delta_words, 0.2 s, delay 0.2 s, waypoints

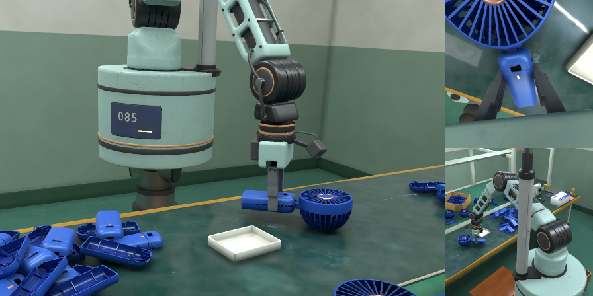R 113 301 842, 5 100 -2, -30 0 -95, 40. Camera 1077, 1 22 97, 100 -5 0

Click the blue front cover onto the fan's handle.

R left 3 up 4 near 20 ccw 11 tipleft 2 close 10
